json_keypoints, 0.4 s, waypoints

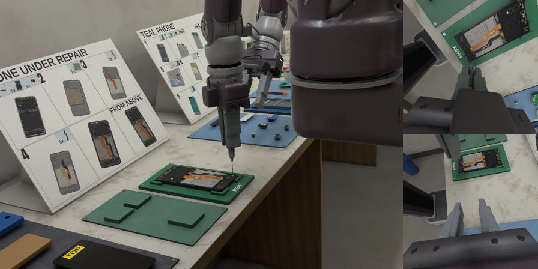R 371 -228 118, 0 67 -75, 100 1 1, 32. L 341 -60 90, 0 0 -100, 77 -64 0, 12. Base. Camera -75 730 428, 49 -80 -34, -87 -49 -9
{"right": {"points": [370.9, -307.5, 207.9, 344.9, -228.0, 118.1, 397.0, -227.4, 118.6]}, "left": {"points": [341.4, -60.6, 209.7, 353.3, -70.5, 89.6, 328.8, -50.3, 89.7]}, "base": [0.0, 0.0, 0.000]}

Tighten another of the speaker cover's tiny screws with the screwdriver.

{"right": {"points": [370.6, -307.6, 207.9, 344.6, -228.0, 118.1, 396.7, -227.5, 118.6]}, "left": {"points": [342.2, -60.5, 210.1, 352.2, -58.0, 90.1, 332.5, -62.9, 90.1]}, "base": [0.1, 0.1, 0.000]}
